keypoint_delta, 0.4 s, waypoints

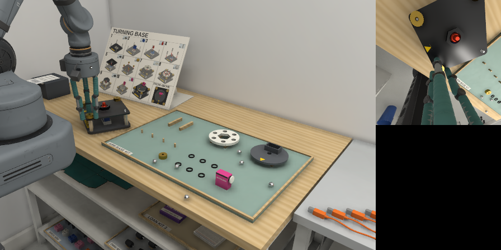R -324 445 1007, 0 100 0, 70 0 71, 33. Camera 1319, 0 43 90, 100 -1 0

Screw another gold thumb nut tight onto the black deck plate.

R501502502543499488456500509
